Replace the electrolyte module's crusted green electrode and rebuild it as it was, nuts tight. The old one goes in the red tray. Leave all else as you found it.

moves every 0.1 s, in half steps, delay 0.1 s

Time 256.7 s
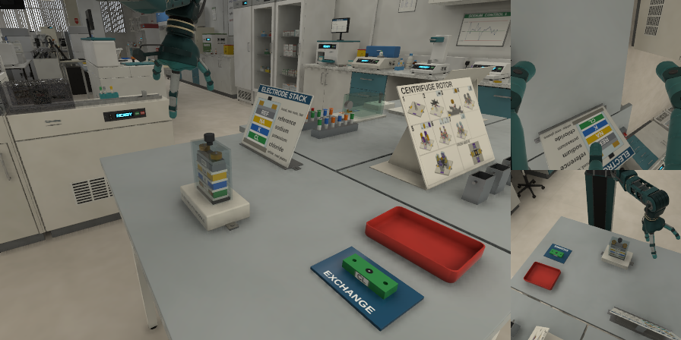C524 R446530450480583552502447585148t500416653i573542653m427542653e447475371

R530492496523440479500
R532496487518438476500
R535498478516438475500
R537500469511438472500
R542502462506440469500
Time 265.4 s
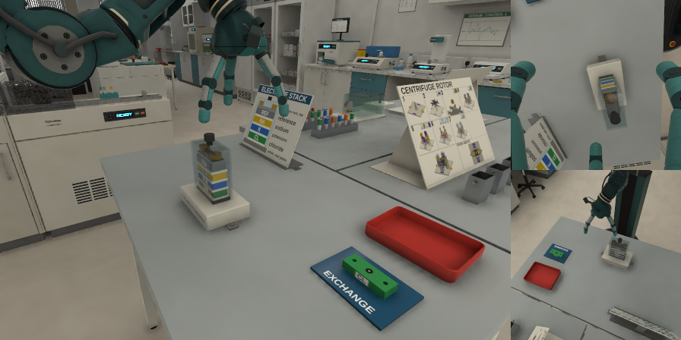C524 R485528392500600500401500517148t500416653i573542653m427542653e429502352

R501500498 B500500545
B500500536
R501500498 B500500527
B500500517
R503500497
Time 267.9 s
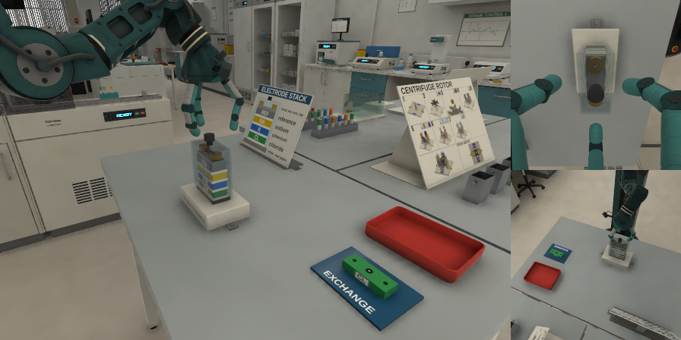C524 R470542408500600500400500496075t500448653i537521653m463521653e417507356

R500522500t500512500i490494500m510494500
R500520500t500512500i495497500m505497500
R499518498t500513499i497498499m503498499
R500512500t500504499i494496498m506496498
Rt500515494i479488490m521488490
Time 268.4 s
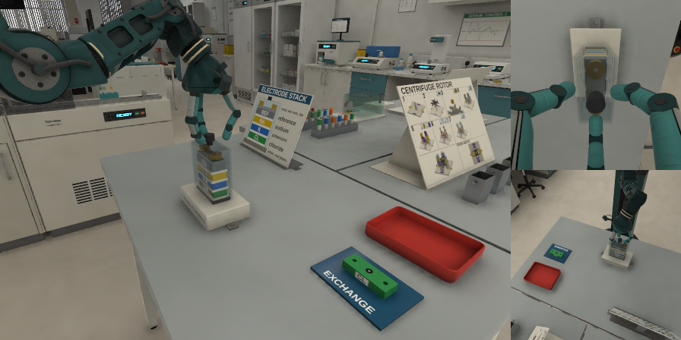C524 R470548408500600500400500496044t500466653i525514653m475514653e417508355

Rt500504500i500500501m500500501
Ri506504503
Rt500497503i510506504m490506504
Rm495503501
Ri502501500m498501500
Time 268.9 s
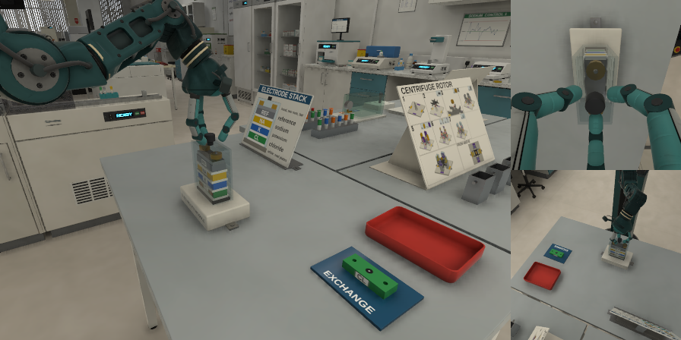C524 R470548408500600500400500496036t500472652i522513652m478513653e417508355

Rt500501500i499499500m502499500
R499500498500498500500t500507500i493496500m507496500
R501500498t500512500i489494500m511494500
Rt500502500i498499499m503498499
R502498499t500506497i491495496m509495496
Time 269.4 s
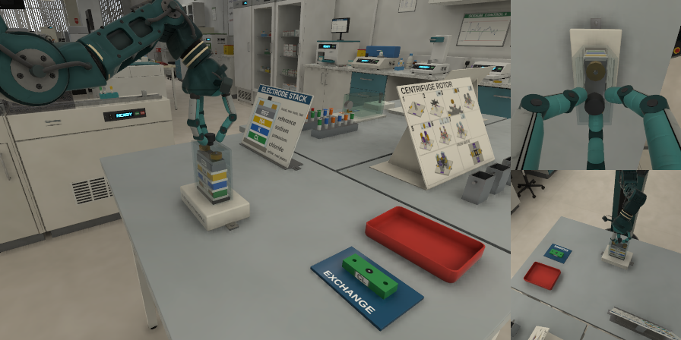C524 R470548408500600500400500495022t500480653i517510653m483510653e417508354

Rt500511495i487492493m515492492
Rt500512495i486492493m515491492
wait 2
R500486500
R500468500t500511495i487492493m514492492
R500446500
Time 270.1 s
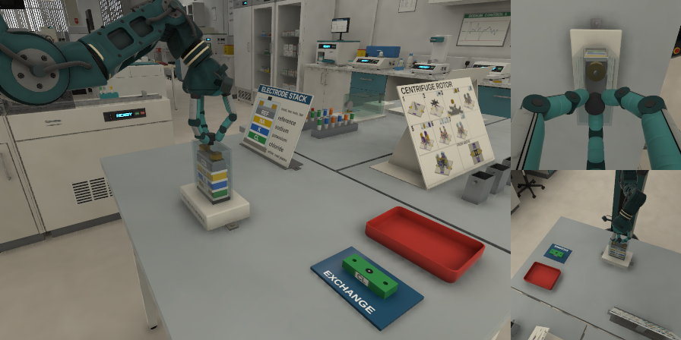C524 R470547408500600500400500495018t500482652i514508651m485509652e417508354

R500432500t500512494i486492492m516491491
R500426500t500514494i484491491m518490490
R500426500500500500500t500515493i482490490m519489489
R500426500
R500426500
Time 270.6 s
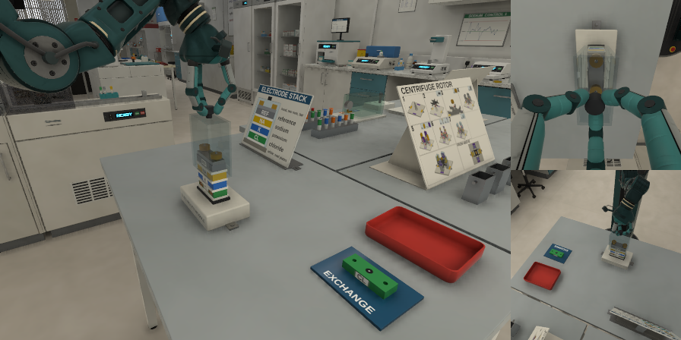C524 R470531408500600500400500495018t500482652i514508651m485509652e420504358

R499426502
R497426503
R484444517
R468468534
R450498553
